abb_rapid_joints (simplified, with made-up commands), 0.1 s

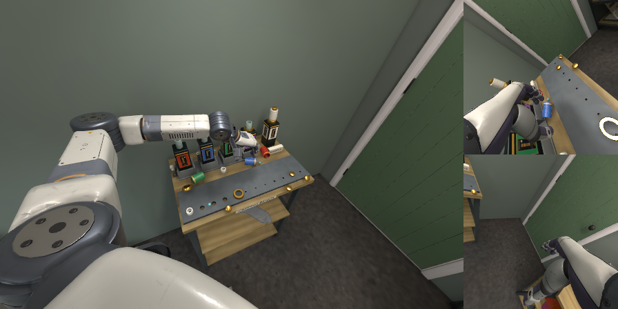R joints -1 142 -33 122 -31 7 162, 427 -456 270, 0 0 -100, 100 0 0, 96, tips 15 -12 123, 21 106 124, 4 106 125, -13 107 122, -28 104 102. L joints 73 64 -84 109 61 -48 16, 570 257 157, 13 12 -98, -82 57 -4, 57, tips 15 -11 125, 23 -83 126, 6 -83 126, -10 -40 66, -21 -39 59. Torso joints 727. Base. Head 32 44. Camera 120 43 642, 61 38 -69, 53 -85 0
T_ROB_R: MoveAbsJ [-1.4,141.7,-33.4,122.1,-31.1,6.9,162.0], v10, fine, tool0;
T_ROB_R: g_MoveTo 96.0;
T_ROB_R: Set_thumb [14.9,-12.0,123.1];
T_ROB_R: Set_index [21.1,105.6,124.2];
T_ROB_R: Set_middle [3.9,106.3,125.3];
T_ROB_R: Set_ring [-12.6,106.7,121.6];
T_ROB_R: Set_little [-28.1,104.4,102.2];
T_ROB_L: MoveAbsJ [73.4,63.7,-83.5,109.4,60.6,-48.3,16.0], v10, fine, tool0;
T_ROB_L: g_MoveTo 57.1;
T_ROB_L: Set_thumb [15.3,-10.8,124.7];
T_ROB_L: Set_index [23.4,-82.8,125.6];
T_ROB_L: Set_middle [6.2,-83.0,125.7];
T_ROB_L: Set_ring [-9.6,-40.4,65.7];
T_ROB_L: Set_little [-21.4,-38.8,59.5];
Set_torso [726.9];
Set_base [0.0,0.0,0.0];
Set_head [32.0,44.0];

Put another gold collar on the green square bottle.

T_ROB_R: MoveAbsJ [-1.4,141.8,-33.4,122.1,-31.1,7.0,162.1], v10, fine, tool0;
T_ROB_L: MoveAbsJ [70.5,66.7,-86.6,114.9,58.8,-45.0,21.3], v400, fine, tool0;
T_ROB_L: g_MoveTo 57.3;
T_ROB_L: Set_thumb [14.9,-10.5,124.7];
T_ROB_L: Set_index [23.7,-82.9,125.6];
T_ROB_L: Set_middle [6.1,-83.7,125.6];
T_ROB_L: Set_ring [-9.6,-40.4,65.1];
T_ROB_L: Set_little [-21.2,-38.7,59.5];
